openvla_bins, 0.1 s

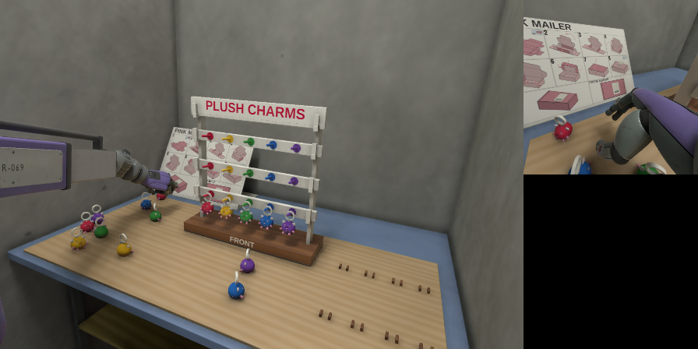R -368 59 1180, -14 59 79, 95 -14 27, 46, tips 15 17 122, 24 78 123, 6 78 123, -8 32 78, -18 32 70. Base. Camera 515, 4 -95 -30

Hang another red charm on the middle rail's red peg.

122 126 144 126 114 128 127 128 128 128 128 128 128 128 128 128 128 128 128 128 128 128 128 128 128
